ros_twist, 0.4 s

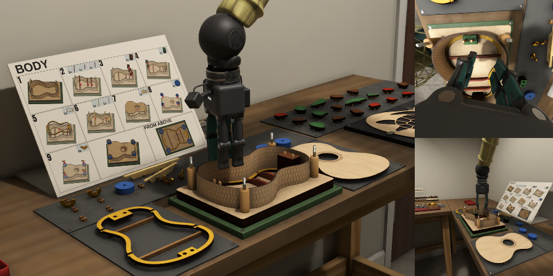R 614 -52 983, 0 0 -100, 84 -54 0, 41. Base. Camera -67 938 1437, 56 -76 -33, -82 -58 -4

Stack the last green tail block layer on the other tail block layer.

twist: {linear: {x: 0.081, y: -0.120, z: 0.014}, angular: {x: 0.02, y: 0.00, z: -1.21}}
gripper: {position: 0.041}
cmd_vel: {linear: {x: 0.000, y: 0.000}, angular: {z: 0.000}}
